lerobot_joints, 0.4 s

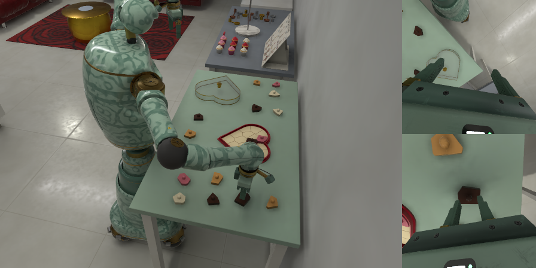R joints 88 98 -103 103 -117 83 23, 309 -560 922, -1 0 -100, -66 -75 0, 38. L joints 169 60 -137 123 164 -113 86, 334 300 1220, 0 0 -100, 0 100 0, 110. Torso joints 358. Base. Camera -114 -1129 1842, 29 68 -67, 92 -38 1
{"right_j1.pos": 88.2, "right_j2.pos": 98.4, "right_j3.pos": -103.2, "right_j4.pos": 102.7, "right_j5.pos": -117.1, "right_j6.pos": 82.5, "right_j7.pos": 22.6, "right_grip.pos": 35, "left_j1.pos": 169.2, "left_j2.pos": 59.8, "left_j3.pos": -136.7, "left_j4.pos": 122.6, "left_j5.pos": 163.7, "left_j6.pos": -113.0, "left_j7.pos": 86.2, "left_grip.pos": 100, "t1.pos": 357.8, "forward.pos": 0.0, "left.pos": 0.0, "turn_left.pos": 0.0}

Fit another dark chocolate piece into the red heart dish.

{"right_j1.pos": 86.4, "right_j2.pos": 96.5, "right_j3.pos": -105.8, "right_j4.pos": 100.9, "right_j5.pos": -115.4, "right_j6.pos": 76.9, "right_j7.pos": 24.9, "right_grip.pos": 35, "left_j1.pos": 169.2, "left_j2.pos": 59.8, "left_j3.pos": -136.7, "left_j4.pos": 122.6, "left_j5.pos": 163.7, "left_j6.pos": -113.0, "left_j7.pos": 86.2, "left_grip.pos": 100, "t1.pos": 357.8, "forward.pos": 0.0, "left.pos": 0.0, "turn_left.pos": 0.0}
